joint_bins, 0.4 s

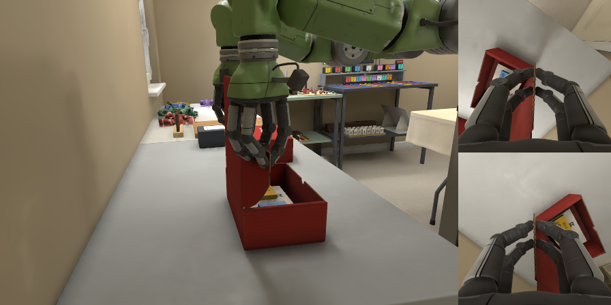R joints -5 0 73 38 123 144 -17, 555 -161 197, 2 0 -100, -81 58 -1, 0, tips 18 -6 146, 18 6 146, -18 7 146, -18 -6 146. L joints -6 2 79 27 51 -137 -95, 561 146 196, 1 1 -100, 89 46 1, 0, tips 18 6 146, 18 -6 146, -18 -7 146, -18 6 146. Torso joints 766. Base. Camera 674 624 346, -13 -95 -28, -99 14 -4

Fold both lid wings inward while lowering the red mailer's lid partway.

123 111 124 159 123 135 185 0 128 128 128 128 128 128 128 128 128 128 128 128 123 102 150 132 120 139 183 0 128 128 128 128 128 128 128 128 128 128 128 128 128 128 128 128
